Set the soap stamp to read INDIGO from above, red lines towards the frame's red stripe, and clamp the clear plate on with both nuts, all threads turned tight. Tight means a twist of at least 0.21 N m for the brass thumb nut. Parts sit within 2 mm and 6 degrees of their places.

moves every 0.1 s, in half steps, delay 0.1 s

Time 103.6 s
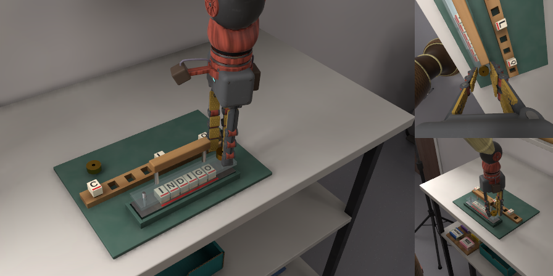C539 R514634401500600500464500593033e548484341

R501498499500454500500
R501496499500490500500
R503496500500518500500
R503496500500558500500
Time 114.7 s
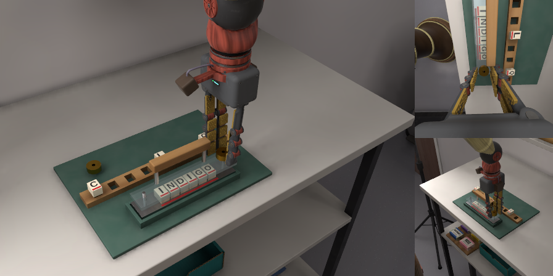C539 R514634401501600500439500579032e548485341

R504496499501558501500
R504496499500594503500
R503496497499612501500
R501496499500616500496
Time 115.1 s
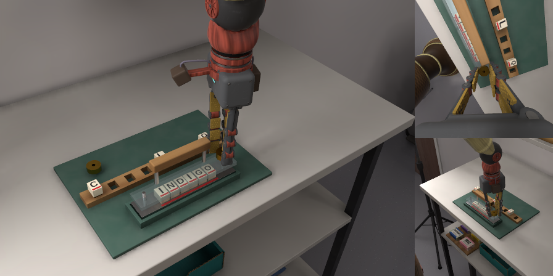C539 R514634401500600500483500599026e548484341

R501496499500616500500
R501496499500608500510
R501496499500580500507
R501496499500546500500
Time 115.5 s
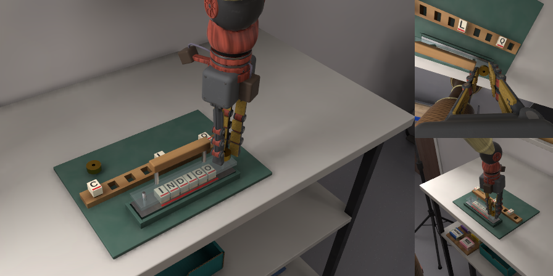C539 R514634401500600500558500581025e548485341

R501496499501512501500
R501496499501482501500
R501496499500440500500
R503498500499406499500
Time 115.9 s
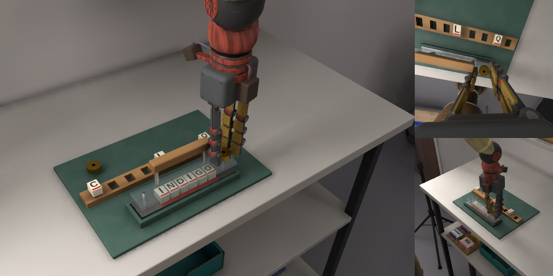C539 R514634401500600501559500580033e548484341

R503498500500388500500
R503498500500384500500
R503496497500384500500
R503496497500392500490
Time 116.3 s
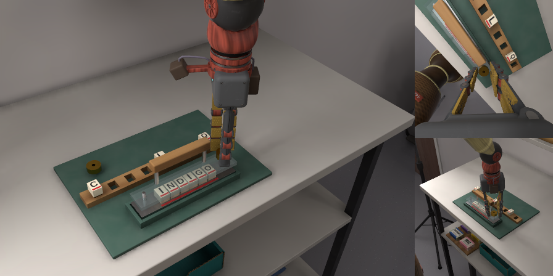C539 R514634401500600500484500599033e548485341

R503496500500420500500
R503496500500454500500
R503498500500490500500
R501498499500518500500
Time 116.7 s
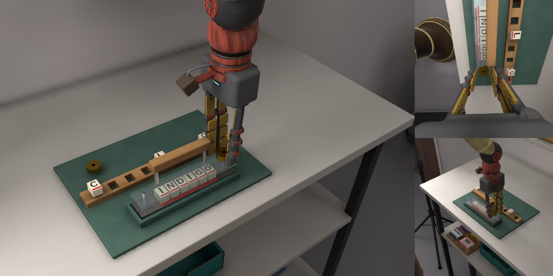C539 R514634401500600500439500579031e548485341

R501498499500558500500
R501496499501594501500
R501496499501612501500
R501496499500616503496
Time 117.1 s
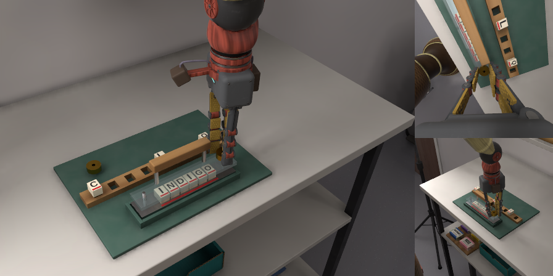C539 R514634401500600500483500599026e548485341

R501496499499616501500
R501496499500610500510
R501496499500580500507
R501496499500546500500
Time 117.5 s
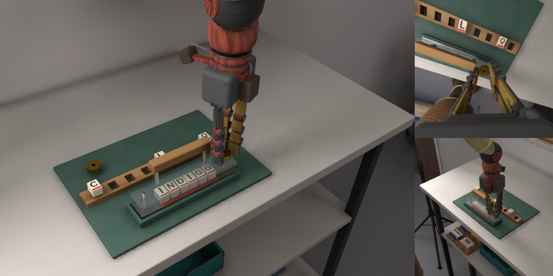C539 R514634401500600500558500581026e548485341

R503496500500510500500
R503498500500482500500
R503498500500440500500
R501498499500406500500
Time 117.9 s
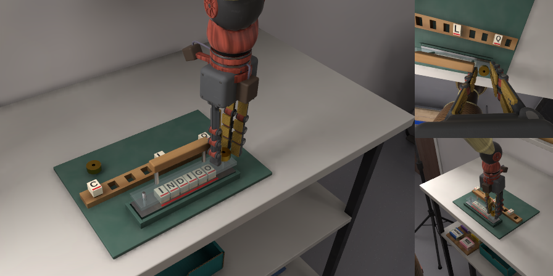C539 R514634401500600500559500580033e548485341

R501496499500388500500
R503496497500386500500
R504496499500386500500
R503498500500390500490
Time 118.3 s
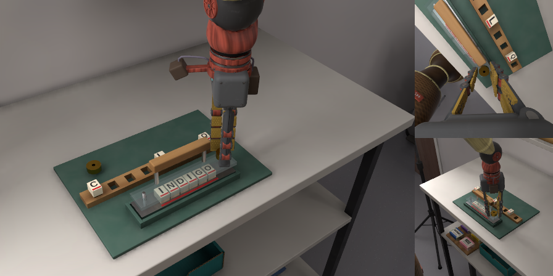C539 R514634401500600500484500599033e548485341

R503498500500420500500
R503496500500454500500
R503496500500480500500
hold
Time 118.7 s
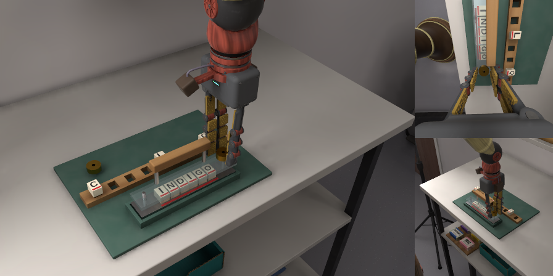C539 R514634401500600500438500579031e548485341

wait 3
R501498499500500500496
hold
hold
R501498499500510503500
R501498499500524503500
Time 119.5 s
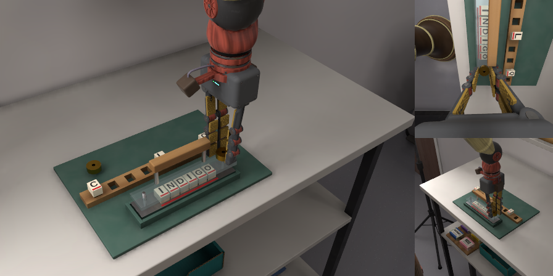C539 R514634401501600500438500578026e547485342

R501498499500560500500
R501498499500594500500
R501498499500612500500
R501498499500614500500
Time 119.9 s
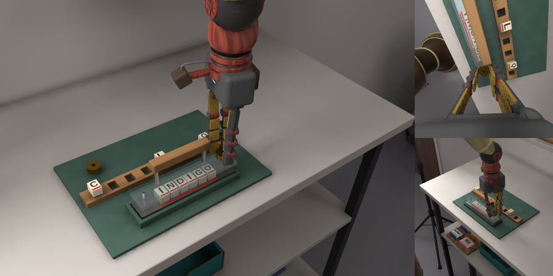C539 R514634401500600500473500596026e548485342

R501498499500614500500
R501498499501610501510
R503498500501580501507
R503498500500546500500
